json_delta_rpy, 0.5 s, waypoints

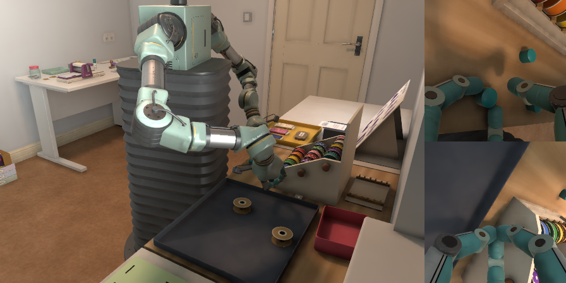R 439 -251 61, 14 58 -80, 19 78 59, 0, tips 0 -6 146, 7 5 147, -7 5 147. L 355 62 25, 42 -57 -71, 42 -57 71, 32, tips 0 24 146, 21 -12 147, -21 -12 147. Base. Camera 540 -1203 594, -28 88 -39, 95 31 1

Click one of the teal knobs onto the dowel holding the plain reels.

{"right": {"position": {"x": -0.8, "y": -1.2, "z": -8.4}, "rotation": {"roll": 21.4, "pitch": -5.1, "yaw": -1.2}, "thumb": {"thumb_x": 0.0, "thumb_y": 4.4, "thumb_z": -2.2}, "index": {"index_x": -4.9, "index_y": -2.3, "index_z": -2.6}, "middle": {"middle_x": 5.1, "middle_y": -2.2, "middle_z": -2.7}}, "left": {"position": {"x": -0.2, "y": -0.4, "z": -0.1}, "grip": 0.07, "thumb": {"thumb_x": 0.0, "thumb_y": -11.0, "thumb_z": -2.4}, "index": {"index_x": -11.7, "index_y": 6.8, "index_z": -3.3}, "middle": {"middle_x": 12.6, "middle_y": 6.8, "middle_z": -3.2}}}
